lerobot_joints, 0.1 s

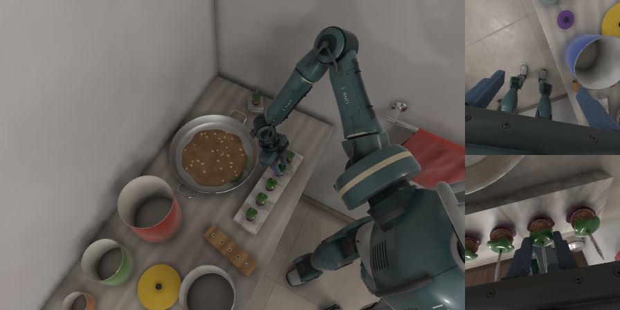R joints 29 116 -83 120 -64 50 -137, 118 -443 73, -23 35 -91, -85 -52 1, 32. L joints 98 9 -82 76 96 -101 69, 480 -11 302, 0 0 -100, 0 -100 0, 110. Torso joints 480. Base. Camera 474 -89 1083, -20 -41 -89, -91 42 1
{"right_j1.pos": 28.6, "right_j2.pos": 116.2, "right_j3.pos": -83.4, "right_j4.pos": 120.0, "right_j5.pos": -63.7, "right_j6.pos": 49.9, "right_j7.pos": -136.5, "right_grip.pos": 29, "left_j1.pos": 98.1, "left_j2.pos": 8.6, "left_j3.pos": -81.7, "left_j4.pos": 76.3, "left_j5.pos": 95.7, "left_j6.pos": -101.1, "left_j7.pos": 69.0, "left_grip.pos": 100, "t1.pos": 479.7, "forward.pos": 0.0, "left.pos": 0.0, "turn_left.pos": 0.0}

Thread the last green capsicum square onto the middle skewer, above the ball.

{"right_j1.pos": 28.8, "right_j2.pos": 116.0, "right_j3.pos": -83.7, "right_j4.pos": 119.6, "right_j5.pos": -63.1, "right_j6.pos": 50.1, "right_j7.pos": -137.2, "right_grip.pos": 43, "left_j1.pos": 98.1, "left_j2.pos": 8.6, "left_j3.pos": -81.7, "left_j4.pos": 76.3, "left_j5.pos": 95.7, "left_j6.pos": -101.1, "left_j7.pos": 69.0, "left_grip.pos": 100, "t1.pos": 479.7, "forward.pos": 0.1, "left.pos": 0.3, "turn_left.pos": 0.0}
